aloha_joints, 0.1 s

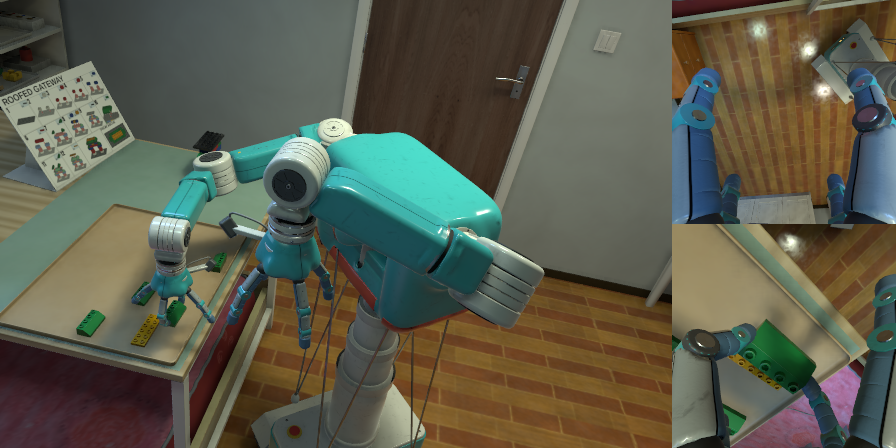R joints 75 25 -61 74 74 -95 9, 521 -76 833, 0 -1 -100, 63 78 -1, 57, tips 0 -40 123, 89 0 114, 0 30 122, -89 0 114. L joints 122 72 -86 84 -60 108 -49, 451 315 1179, 0 0 -100, 1 -100 0, 126, tips 0 73 123, 73 0 123, 0 -73 123, -73 0 123. Torso joints 377. Base. Camera 709 817 1702, -45 -70 -55, -88 46 14
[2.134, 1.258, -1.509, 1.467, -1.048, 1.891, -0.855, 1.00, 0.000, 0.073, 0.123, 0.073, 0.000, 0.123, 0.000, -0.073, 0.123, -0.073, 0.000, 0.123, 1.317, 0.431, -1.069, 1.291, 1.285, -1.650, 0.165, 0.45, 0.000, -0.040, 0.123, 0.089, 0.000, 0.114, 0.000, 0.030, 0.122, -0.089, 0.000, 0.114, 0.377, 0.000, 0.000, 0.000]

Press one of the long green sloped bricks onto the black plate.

[2.134, 1.258, -1.509, 1.467, -1.048, 1.891, -0.855, 1.00, 0.000, 0.073, 0.123, 0.073, 0.000, 0.123, 0.000, -0.073, 0.123, -0.073, 0.000, 0.123, 1.251, 0.617, -1.020, 1.538, 1.326, -1.705, 0.206, 0.33, 0.000, -0.007, 0.110, 0.083, 0.000, 0.118, 0.000, -0.010, 0.097, -0.083, 0.000, 0.118, 0.377, 0.000, 0.000, 0.000]
